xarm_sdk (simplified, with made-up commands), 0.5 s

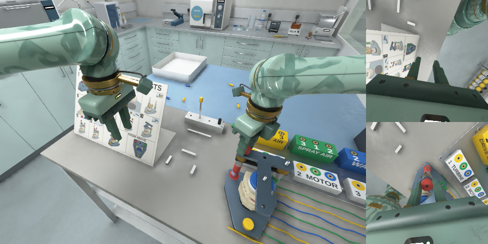R 415 -175 169, 0 1 -100, 59 -81 -1, 29. L 424 157 230, 0 0 -100, -93 36 0, 32. Base. Head 0 42. Camera 138 0 514, 74 0 -67, 0 -100 0
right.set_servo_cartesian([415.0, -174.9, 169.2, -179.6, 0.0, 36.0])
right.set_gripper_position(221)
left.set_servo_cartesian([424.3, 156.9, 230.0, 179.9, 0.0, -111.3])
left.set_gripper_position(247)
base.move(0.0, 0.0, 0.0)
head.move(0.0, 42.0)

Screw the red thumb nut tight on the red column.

right.set_servo_cartesian([415.4, -175.9, 168.6, -180.3, 0.6, -31.2])
right.set_gripper_position(161)
left.set_servo_cartesian([424.7, 157.1, 229.9, 179.9, 0.0, -111.3])
base.move(-0.1, 0.0, 0.0)
head.move(0.1, 42.1)
